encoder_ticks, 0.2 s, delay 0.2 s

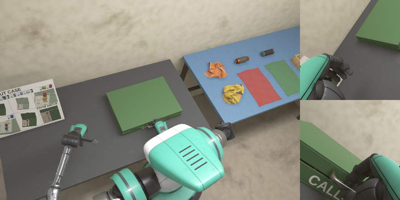R joints 13 59 -73 113 -53 -67 116, 390 -232 59, 59 -8 -80, 79 -12 60, 1, tips 15 38 124, 21 53 124, 5 54 125, -13 55 122, -27 53 109. L joints 53 84 -45 127 88 -61 6, 402 240 343, 1 0 -100, -80 60 -1, 62, tips 15 -9 124, 21 -85 125, 4 -85 125, -13 -86 122, -28 -88 109. Torso joints 429. Base. Camera -194 384 1637, 41 -37 -83, -53 -84 12
2191,2723,1213,3329,1445,1289,3370,1,15,38,124,21,53,124,5,54,125,-13,55,122,-27,53,109,2647,3007,1534,3497,3050,1359,2111,62,15,-9,124,21,-85,125,4,-85,125,-13,-86,122,-28,-88,109,429,0,0,2048

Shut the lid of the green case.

2207,2722,1193,3321,1445,1285,3382,0,15,47,121,21,50,122,5,53,124,-13,54,121,-28,53,110,2647,3007,1534,3497,3050,1358,2111,61,15,-8,124,21,-85,125,4,-85,125,-13,-86,122,-28,-88,109,429,0,0,2048
